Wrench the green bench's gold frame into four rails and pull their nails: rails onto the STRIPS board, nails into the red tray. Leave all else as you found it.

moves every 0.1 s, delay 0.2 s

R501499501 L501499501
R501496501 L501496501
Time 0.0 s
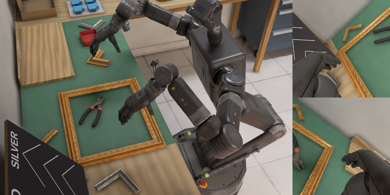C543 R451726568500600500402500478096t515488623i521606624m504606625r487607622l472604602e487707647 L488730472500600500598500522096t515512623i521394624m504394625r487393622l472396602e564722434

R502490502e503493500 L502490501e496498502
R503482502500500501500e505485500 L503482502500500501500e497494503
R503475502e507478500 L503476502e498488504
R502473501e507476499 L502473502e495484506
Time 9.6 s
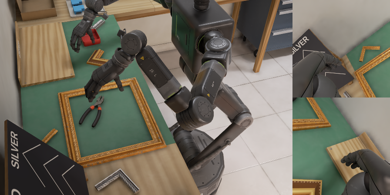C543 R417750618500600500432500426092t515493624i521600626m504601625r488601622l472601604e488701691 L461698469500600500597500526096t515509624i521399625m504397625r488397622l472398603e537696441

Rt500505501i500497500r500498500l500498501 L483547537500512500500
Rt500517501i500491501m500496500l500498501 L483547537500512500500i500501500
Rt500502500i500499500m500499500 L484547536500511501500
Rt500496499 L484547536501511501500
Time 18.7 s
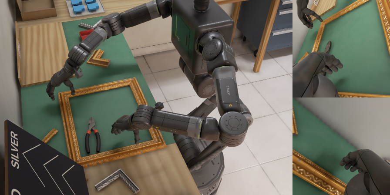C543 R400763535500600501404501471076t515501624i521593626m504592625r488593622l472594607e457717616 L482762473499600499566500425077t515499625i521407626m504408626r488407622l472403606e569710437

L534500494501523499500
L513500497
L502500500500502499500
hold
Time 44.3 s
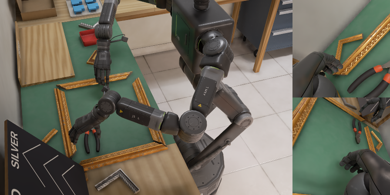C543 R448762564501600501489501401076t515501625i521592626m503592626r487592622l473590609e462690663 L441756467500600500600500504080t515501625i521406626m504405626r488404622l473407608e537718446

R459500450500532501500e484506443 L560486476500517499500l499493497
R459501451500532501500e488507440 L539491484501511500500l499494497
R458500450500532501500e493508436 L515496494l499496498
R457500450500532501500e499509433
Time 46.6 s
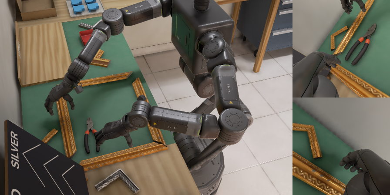C543 R404763512500600500405500470076t515501625i521592626m504593626r487592622l473592608e459699591 L468750455500600500598500478096t515512623i521394624m504393625r488393622l472396602e567706437

R501522500500500501500t500504500i500496500m500495500r500495500l499499499e508521495
R501513501t500504500i500496500m500495500r500495500l499502499
Rt500504500i500496500m500495500r500495500l499503498
Rt500504500i500496500m500495500r500495500l499508498
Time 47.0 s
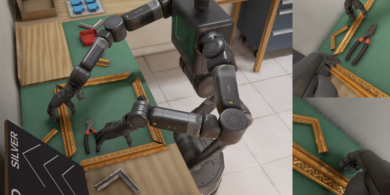C543 R404772511500600500405500470068t515505625i521588626m504587626r487587622l474582611e462708589 L468750455500600500598500478096t515512623i521394624m504393625r488393622l472396602e567706437

Rt500504500i500495500m500495500r500495500
Rt500504500i500495500m500495500r500495500
Rt500505500i500495500m500495500r500495500
Rt500505500i500495500m500495500r500495500
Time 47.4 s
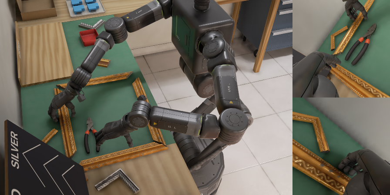C543 R404773511499600500405499470060t515508624i521582626m504583625r487581622l473588610e462709589 L468750455500600500598500478096t515512623i521394624m504393625r488393622l472396602e567706437

Rt500505500i500495500m500495500r500495500
Rt500505500i500494500m500495500r500495500
Rt500505500i500494500m500495500r500495500
Rt500505500i500494500m500495500r500495500
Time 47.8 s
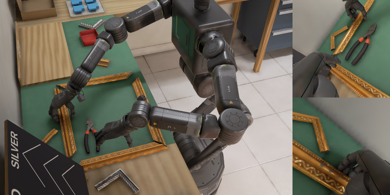C543 R404773511499600500405499470051t515511625i521577626m504577625r488575622l472590609e462709589 L468750455500600500598500478096t515512623i521394624m504393625r488393622l472396602e567706437

Rt500500499i500494500m500495500r500499500
R501501502i500493500m500495500
Ri500493500m499500500
Rt500501500i500492499
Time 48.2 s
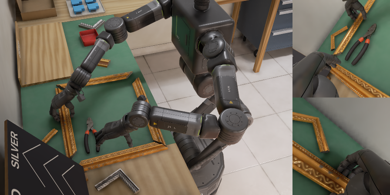C543 R404773511499600500405499470044t515513624i521572626m504571626r487571622l472590609e462709589 L468750455500600500598500478096t515512623i521394624m504393625r488393622l472396602e567706437

Ri499491499
Rt501514499i499490497m500495498r500498499
Rt502530495i499484495m501491497r500496499l500499500
Rt504543488i499477492m501488496r500495499
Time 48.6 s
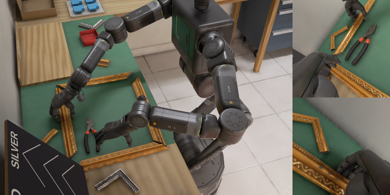C543 R404773511499600500405499470045t515511624i521569626m504571626r487571622l472590609e462709589 L468750455500600500598500478096t515512623i521394624m504393625r488393622l472396602e567706437

Ri499476492l500498501
Rt503541488r500496499l500497501
Rr501495499l500498501
Ri499475491m500488496
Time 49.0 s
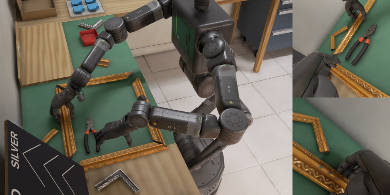C543 R404773511499600500405499470040t516514624i521569626m504569625r487569621l472589609e462709589 L468750455500600500598500478096t515512623i521394624m504393625r488393622l472396602e567706437

hold
Rl500501500
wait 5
R501495502
R501487502
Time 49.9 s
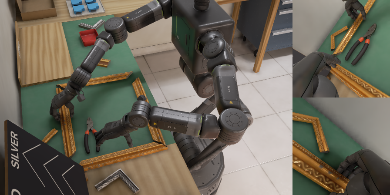C543 R404773511499600500405499470040t516514624i521569626m504569625r488568621l472587610e462709589 L468750455500600500598500478096t515512623i521394624m504393625r488393622l472396602e567706437

R501474502
R501464504 L499499502
R501462514500499502500 L488502506500496502500
R500465527500498504500 L474506510500492504500
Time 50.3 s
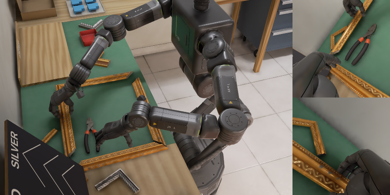C543 R404767511499600500405499470040t516514624i521569626m504569625r488568621l472587610e461707591 L468750455500600500598500478096t515512623i521394624m504393625r488393622l472396602e567706437

R500470545500498506500e482483554 L459510515499488505500
R500473557501497508500e484482563 L450513518499485507500
R500474564502497509500e490483568 L447514520500484508500
R501475564502497509500e496486565 L447514519500484508500
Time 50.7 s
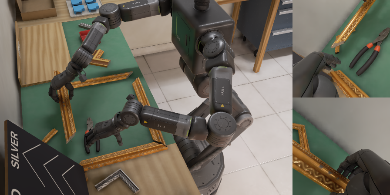C543 R404753524492600500406493467040t516514624i521569626m504569625r488568621l472587610e455700605 L455754459495600500599505491096t515512623i521394624m504393625r488393622l472396602e559711438

R501474564501496509500e502486565 L446512518499484508500
R502475562501496509500e508488564 L451513517499485507500
R505471554502497509500e511487555 L469508512499490505500
R510471542502496510500e512489544 L489502505
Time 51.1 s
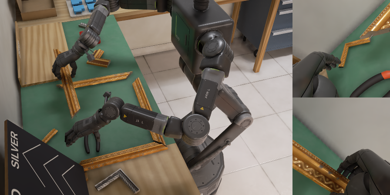C543 R404743551478598502409480462040t516514624i521569626m504569625r488568621l472587610e453693634 L432760467485599498598515513096t515512623i521394624m504393625r488393622l472396602e540722446

R514476525503494517500e510495531
R515482512504492524500e508502522
R516484504505490528500e506507515
R516485501504490529500t502541487i499476492m501489497r500496499e505509512 L500500500
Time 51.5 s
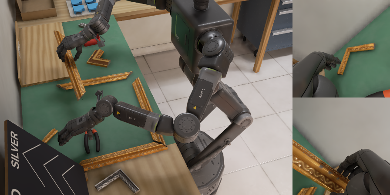C543 R407732566458591503418464455040t516514624i521569626m504569625r488568621l472587610e458689653 L426762469482598496596518519096t515512623i521394624m504393625r488393622l472396602e534726451

R518486498504490528500e503508507
R519484496504490529500
R519483494504490529500
R519483493504490529500 L501498500
